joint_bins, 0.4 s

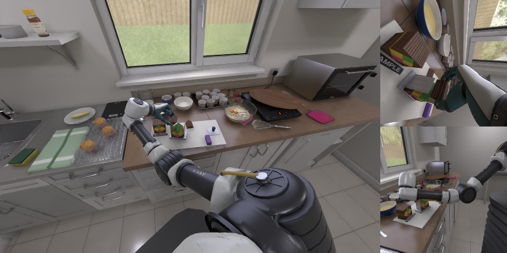R joints 48 -5 56 -60 -99 21, 548 -333 1051, -51 -49 -71, 69 -72 0, 53, tips 15 13 125, 24 80 125, 6 81 125, -10 42 61, -22 41 55. Torso joints 419. Base. Head -40 43. Camera 59 -56 1527, 55 -47 -69, -64 -77 0

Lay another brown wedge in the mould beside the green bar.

121 128 114 130 139 145 101 128 128 128 128 128 128 128 128 128 128 128 128 128 128 128 128 128 128 128 128 128
